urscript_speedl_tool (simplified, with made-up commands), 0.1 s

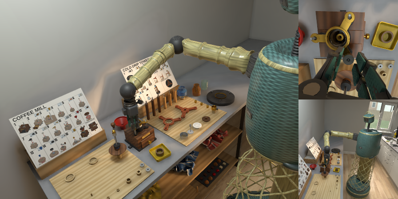R -180 797 1031, -1 100 1, 46 1 -89, 31. Base. Camera 968, -6 52 85, 99 11 0

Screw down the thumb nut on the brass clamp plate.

speedl(in_tool([0.000, 0.000, 0.000, 0.00, 0.00, 0.00]), a=5)
rq_move(208)
set_base([0.000, 0.000, 0.00])
